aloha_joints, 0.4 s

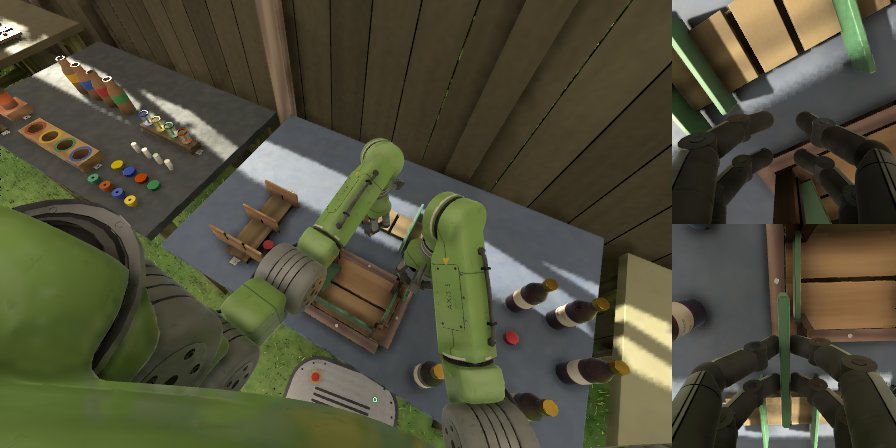R joints -21 -39 81 72 119 149 61, 389 -78 160, 1 0 -100, 20 98 1, 1, tips 18 -8 146, 18 9 146, -18 9 146, -18 -8 146. L joints -16 2 57 43 46 -128 111, 533 67 101, -1 0 -100, -65 -76 1, 18, tips 19 17 147, 18 -17 146, -18 -17 146, -18 17 147. Torso joints 766. Base. Camera 97 21 798, 49 16 -85, 32 -95 0
[-0.281, 0.027, 0.993, 0.753, 0.800, -2.235, 1.939, 0.14, 0.019, 0.017, 0.147, 0.018, -0.017, 0.146, -0.018, -0.017, 0.146, -0.018, 0.017, 0.147, -0.370, -0.680, 1.410, 1.261, 2.071, 2.606, 1.071, 0.01, 0.018, -0.008, 0.146, 0.018, 0.009, 0.146, -0.018, 0.009, 0.146, -0.018, -0.008, 0.146, 0.766, 0.000, 0.000, 0.000]

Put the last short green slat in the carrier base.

[-0.206, 0.360, 0.746, 0.556, 0.683, -2.038, 2.058, 0.14, 0.019, 0.017, 0.147, 0.018, -0.017, 0.146, -0.018, -0.017, 0.146, -0.018, 0.017, 0.147, -0.542, -0.846, 1.430, 1.408, 2.058, 2.630, 1.227, 0.00, 0.018, 0.015, 0.133, 0.018, -0.024, 0.125, -0.018, -0.021, 0.128, -0.018, 0.021, 0.129, 0.762, 0.000, 0.000, 0.000]
